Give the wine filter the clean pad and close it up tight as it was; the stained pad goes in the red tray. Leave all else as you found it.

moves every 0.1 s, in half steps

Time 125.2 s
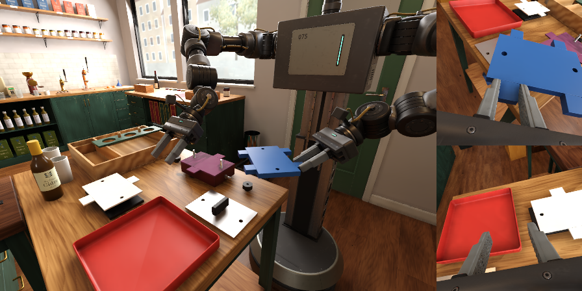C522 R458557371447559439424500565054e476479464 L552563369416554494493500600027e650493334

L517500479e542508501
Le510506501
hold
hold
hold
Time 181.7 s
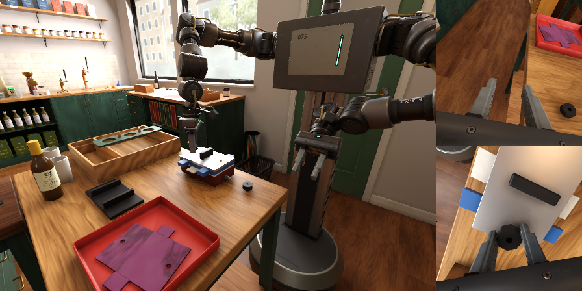C522 R474574424499600500493500400031e472468474 L554568365445554436424500565038e630515342

R500500500500526500500
R500500500500562500500
R500500500500596498500
R500500500500620498500
R500500500500624500500
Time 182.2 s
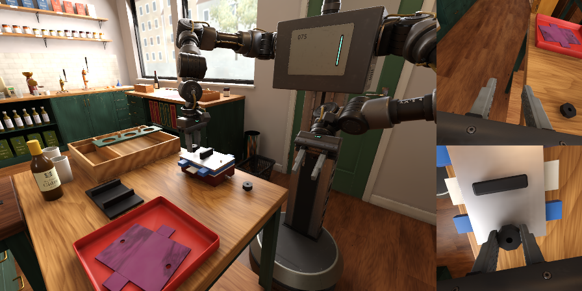C522 R474574424499600500432500427030e471472476 L554568365445554436424500565038e630515342

R500500502500624500500
R500500502498624500500
R500500502498624500500
R500500502498624500500
R500500502498622500500
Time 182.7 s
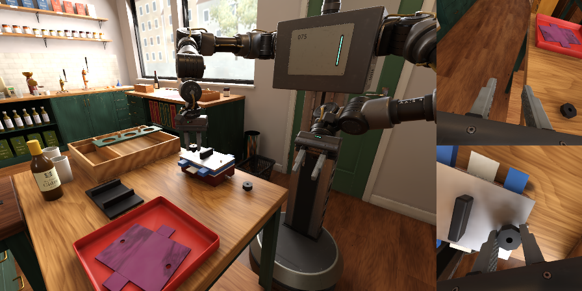C522 R474574424500600500402500521030e469478478 L554568365446554436424500565038e630515342

R500500500498624500500e496516506
R500500500498624500500e496502502
R502500500498624500500
R502500500498622500500e498500504
R502500502498622500500e496498504
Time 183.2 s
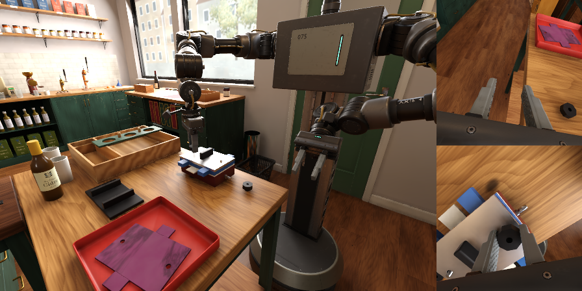C522 R474574424500600500469500595030e469481479 L554568365446554436424500565038e630515342

R502500502498622500500
R502498500498624500500e496500504
R502498500498624500500
R502498500500624500500e498492496
R502498500500624502500
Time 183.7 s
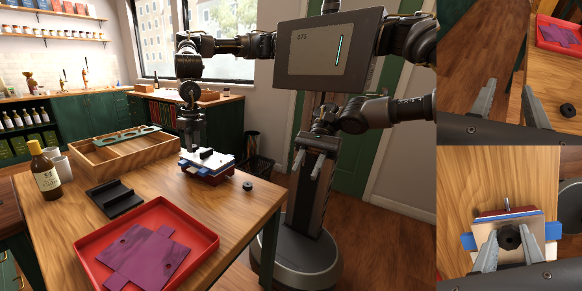C522 R474574424500600500566500575030e469481479 L554568365446554436424500565038e630515342

R502498500500622502500e502496500
R500498500500624500500e498498500
R500498500500624500500e498498498
R500498500500624502500e500498498
R500498500500624502500
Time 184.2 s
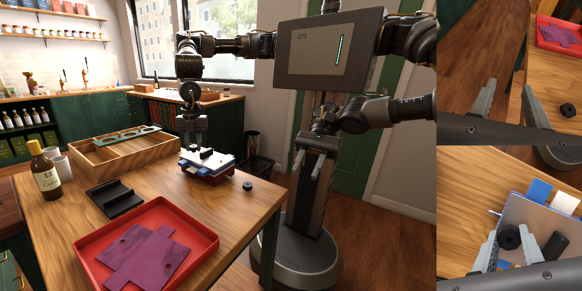C522 R474574424500600500598500481030e469481479 L554568365445554436424500565038e630515342

R500498500500622500500e498508502
R500498500500616500500e500496500
R500498500500578502500
hold
hold
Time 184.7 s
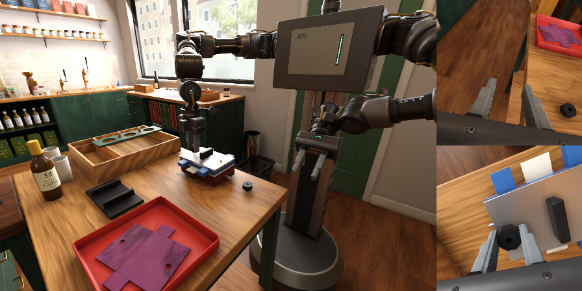C522 R474574424500600500567500425030e469481479 L554568365446554436424500565038e630514342

hold
R500498500500500500500
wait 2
R500498500500500500510
R500498500500498500500
R500498500500488502500
R500498500500474502500
R500500500500438500500
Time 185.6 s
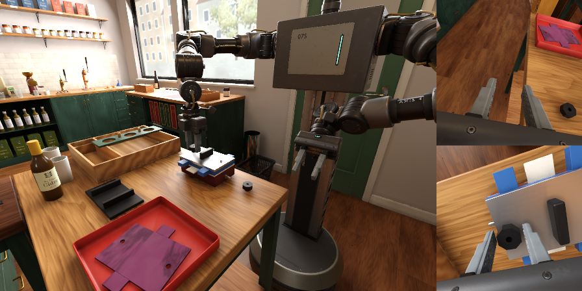C522 R474574424499600500572500431040e469480479 L554568365445554436424500565038e630514342

R500500500500404500500e504478494
R500500500500382500500
R500500502502376500500
R502500500502376500500
R502498500500378500500e505474492
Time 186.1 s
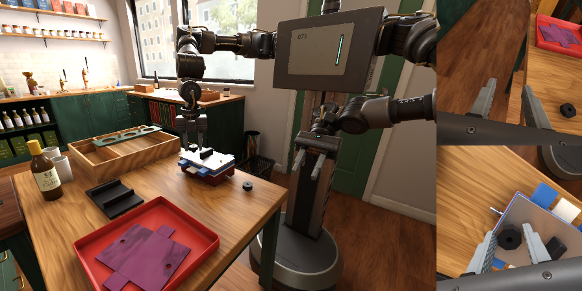C522 R474574424500600500599500516040e470476477 L554568365445554436424500565038e630515342

R502498500500378500500
R500500502500376500500
R500500500500378500500
R498500500500378500500
R500500500500376500500e504492494
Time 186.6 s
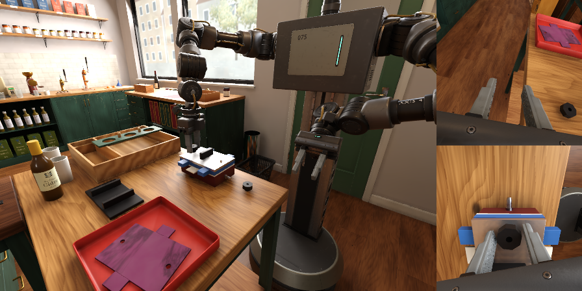C522 R474574424500600500537500593040e471470475 L554568365446554436424500565038e631515342

R500500500500376500500e498502502
R500498500500378500500
R500500502500378500500e500502500
R500500500500376500500e498506502
R500500500500376500500
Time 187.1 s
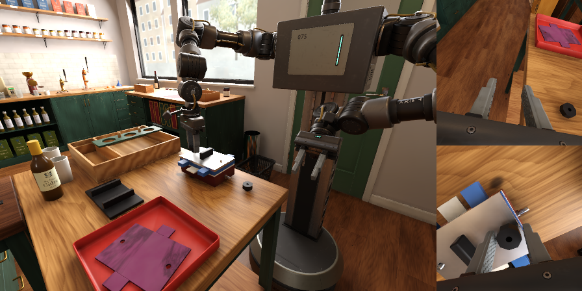C522 R474574424500600500438500578040e471471475 L554568365445554436424500565038e630515342

R500500500500378500500e500500500
R500500502500376500500e500502500
R500500500500378500500e496504506
R500498500500378500500
R500500500500376500500e500500500
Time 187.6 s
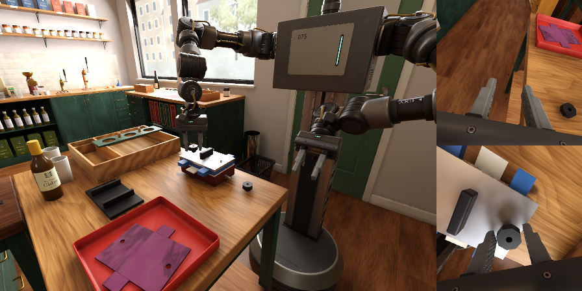C522 R474574424500600500401500487040e471470475 L554568365445554436424500565038e630515342

R500498500500376500500
R500500500500378500500e498506502
R500500500500376500500
R502500500500376500500
R500500502500384500500
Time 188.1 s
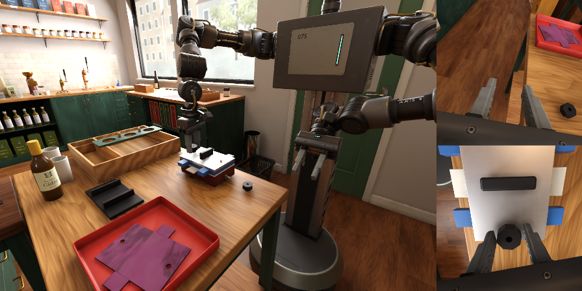C522 R474574424500600500461500408040e471469475 L554568365446554436424500565038e630515342

R500498500500424500500
R500500500500466500500
hold
hold
hold
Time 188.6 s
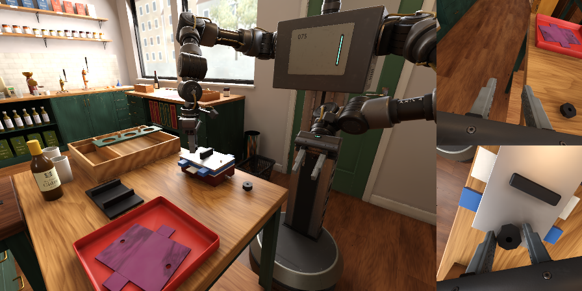C522 R474574424500600500495500400040e472467474 L554568365445554436424500565038e630515342

R502498500500502500460
R502498500500504500500
R500498500500512500500
R500500500500526500500
R500500500500562500500
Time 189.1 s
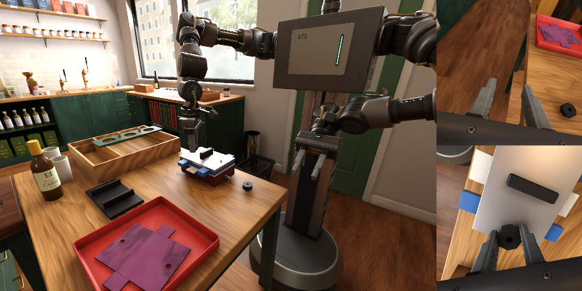C522 R474574424500600500489500401031e472468474 L554568365445554436424500565038e630515342

R500500500500596500500
R500500500500618500500
R500500502500624500500
R500500502500626500500
R500500502500624500500
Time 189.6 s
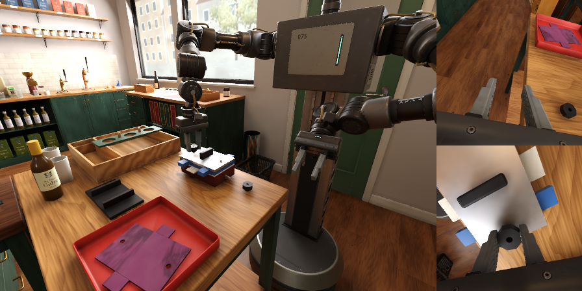C522 R474574424500600500413500451031e470474477 L554568365445554436424500565038e630515342

R500500502500624500500
R500500502500622500500
R500500502500622500500
R500500502500624500500
R500500502500624500500e498512504
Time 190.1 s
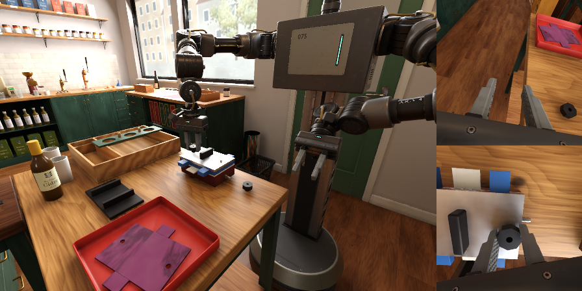C522 R474574424500600500413500550031e469480479 L554568365446554436424500565038e630515342

R502500502498624500500e498500504
R502500502500622500500 Le500496498
R502500502500624500500e498500500
R502500502498624500500e498500504
R502500500500624502500e500494500 Le502498498
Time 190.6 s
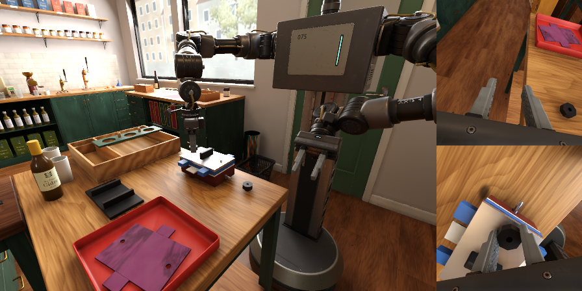C522 R474574424500600500499500600031e469481479 L554568365446554436424500565038e630515342

R502500500500624502500e500502498
R502500500500622502500e498496498
R502500500500622502500e500496500 Le500498500
R502500500500624502500e500502500
R500500500500624502500e500500498
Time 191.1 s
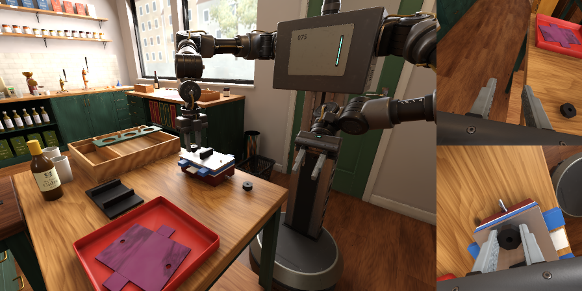C522 R474574424501600500586499552031e469481479 L554568365445554436424500565038e630514342

R500500500500624502500e500502496
R500500500500624502500e502492498
R500500500500622502500
R500500500500622502500e498510498
R500500500500616502500
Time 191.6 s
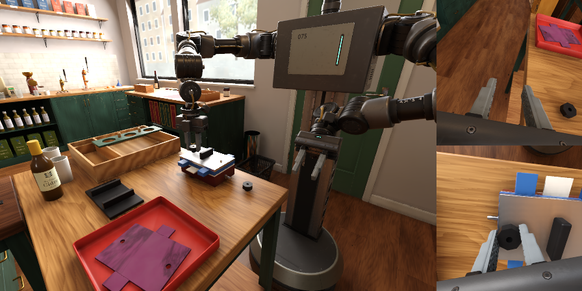C522 R474574424500600500588500452031e468481480 L554568365445554436424500565038e630514342

R500500500500578502500
hold
R500500500500506500500
hold
hold
R500500500500500500510
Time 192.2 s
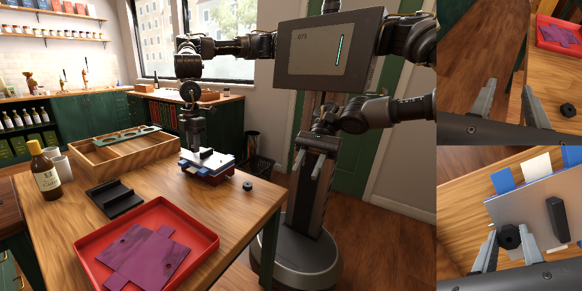C522 R474574424500600500567500425031e468483480 L554568365445554436424500565038e630514342

R500500500500498500500
R500500500500488500500
R500500500500474500500
R500500500500438502500
R500500500500404502500e501478492
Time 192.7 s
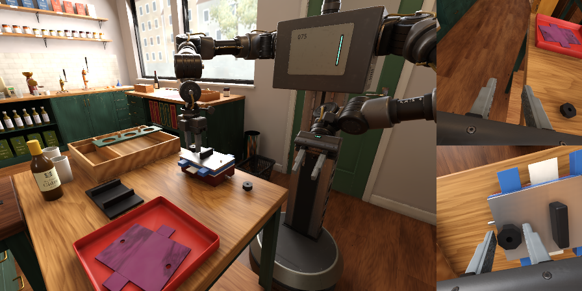C522 R474574424500600500580500439041e468483480 L554568365445554436424500565038e630514342

R502500500502382500500
R500500500502378500500
R500500500500376500500
R500500500500376500500e503472492
R500498502500376500500 Le502500498
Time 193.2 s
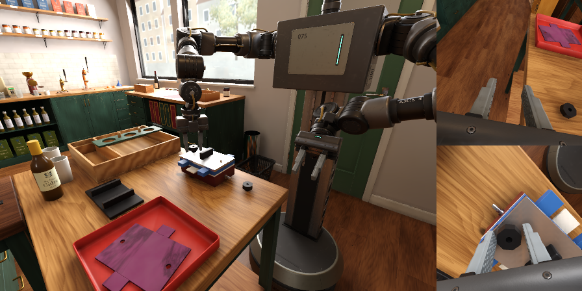C522 R474574424500600500593500536041e469477478 L554568365446554436424500565038e630514342

R500498500500376500500
R500500500500376500500
R500498498500376500500e509474485
R500500500500378500500
R500500502500378500500e505488492
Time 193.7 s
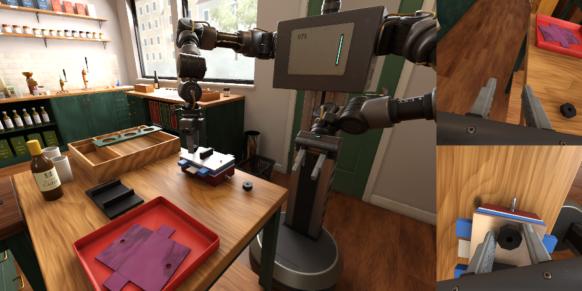C522 R474574424500600500516500599041e471471475 L554568365445554436424500565038e630514342

R500500502500378500500e500504500
R500500502500376500500
R500500500500376500500e500500500
R500498500500378500500e500500500
R502498500500378500500e498508502
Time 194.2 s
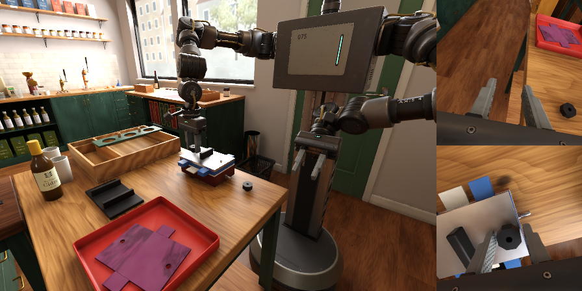C522 R474574424500600500424500565041e471470475 L554568365445554436424500565038e630514342

R500500500500376500500
R500502500500378500500e500500500
R500500500500376500500e500500500
R500500500500376500500e500502500
R500498500500376500500e500500500
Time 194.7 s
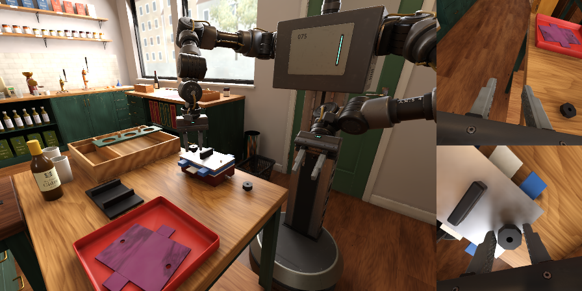C522 R474574424500600500406500467041e471471475 L554568365445554436424500565038e630514342

R500500500500376500500e500500500
R500500502500378500500e502498498
R500500502500376500500
R500498500500384500500
R500498500500422500500
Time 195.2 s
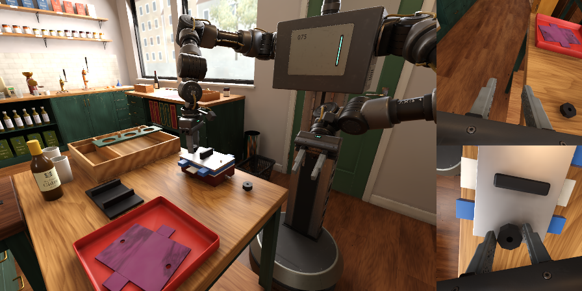C522 R474574424500600500479500402041e472469474 L554568365446554436424500565038e630515342

hold
R502500500
hold
hold
R500500500500500500460
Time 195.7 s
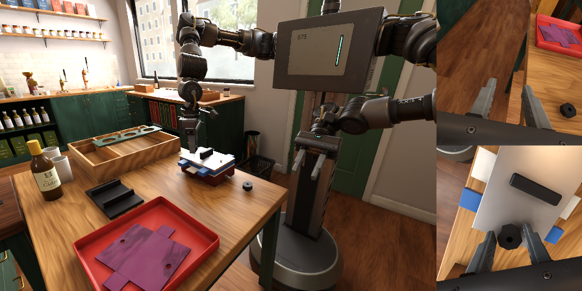C522 R474574424500600500494500400041e472468474 L554568365446554436424500565038e630515342

R500500500500502500500
R500500500500512500500
R500500500500528500500
R500500500500562500500
R500500500500596500500
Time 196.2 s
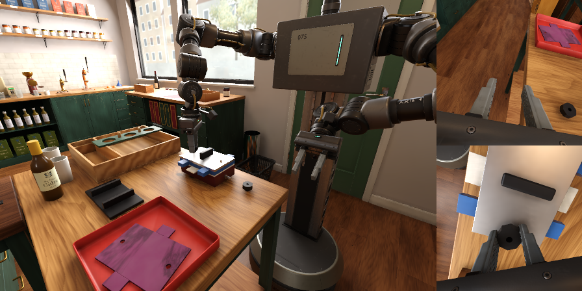C522 R474574424500600500475500403031e472469475 L554568365445554436424500565038e630515342

R500500500500618500500
R500500500500622500500
R500500500500622500500
R500500500500624500500
R500500500500624500500
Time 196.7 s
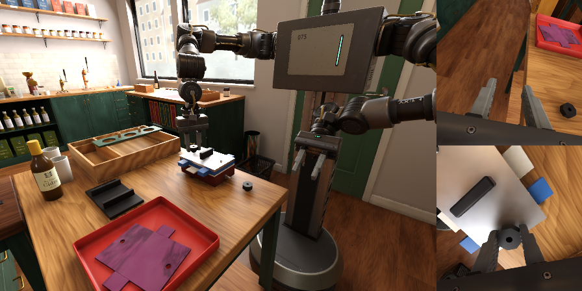C522 R474574424500600500405500470031e470476477 L554568365445554436424500565038e630515342

R500500500500622500500e496520506
R500500500500622500500
R500500500500624500500
R500500500500624500500e496518504
R500500500500624502500e500502500
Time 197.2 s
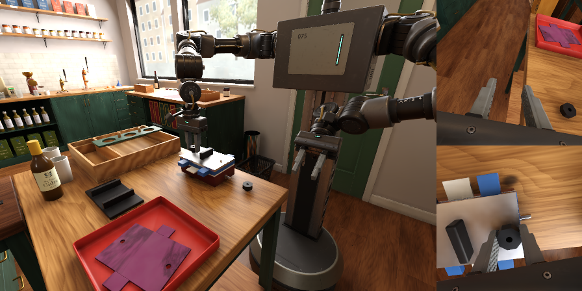C522 R474574424500600500426500567031e469481479 L554568365445554436424500565038e630514342

R500500500500622502500 Le504502498
R500500500500622502500e500498498
R500500500500624502500e502502502
R500500500500624502500e502498498
R500500500500624502500e500500498
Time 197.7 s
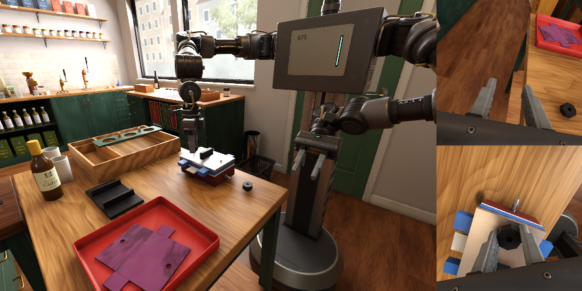C522 R474574424500600500521500598031e469481479 L554568365445554436424500565038e630515342

R500500500500622502500e500502500
R500500500500624502500e500500498
R500500500500624502500 L500500500
R500500500500622502500e500494496
R500500500500624502500
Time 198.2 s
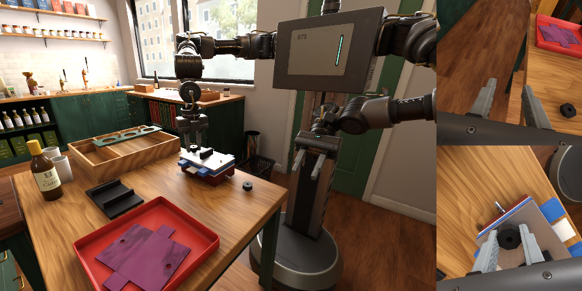C522 R474574424500600500595500532031e469482479 L554568365446554436424500565038e630514342

R500500500500622502500e502490496
R500500500500622502500
R500500500500624502500e500502498
R500500500500616502500
R500500500500578500500
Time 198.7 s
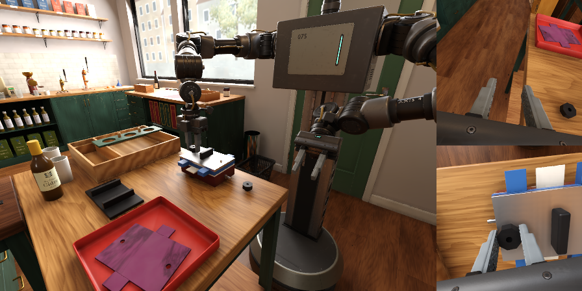C522 R474575424500600500577500436031e469482480 L554568365445554436424500565038e630514342

R500500500500536500500
hold
hold
hold
R500500500500498500510
